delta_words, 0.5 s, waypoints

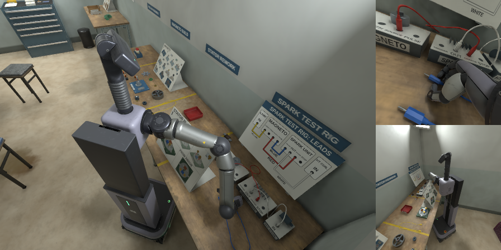R 272 987 376, -10 88 46, 98 0 22, 12, tips 14 22 91, 14 57 92, 6 36 62, -8 34 55. Base. Camera 986, 2 73 68, 100 -3 0

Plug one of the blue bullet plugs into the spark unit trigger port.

R down 1 close 8t500505500i501492500m500500500r500500500 B500500500
